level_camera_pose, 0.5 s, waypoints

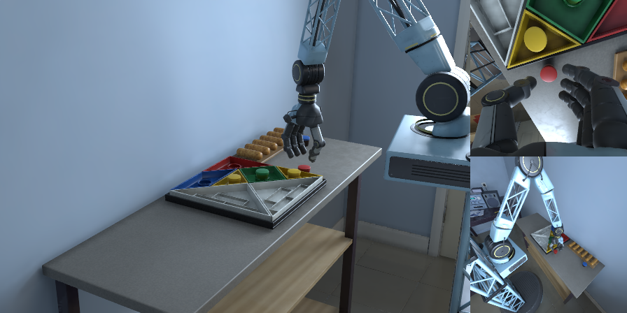R 238 718 1965, 0 100 -1, -63 1 78, 46, tips 0 -36 176, 30 33 178, 0 34 178, -30 34 178. Camera 805, 0 35 94, 100 0 0
R559680741500600499437501578046t500500500i500500500m500500500r500500500

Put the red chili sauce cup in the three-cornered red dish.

R560691741500600500437500578053t500496500i500503500m500503500r500503500
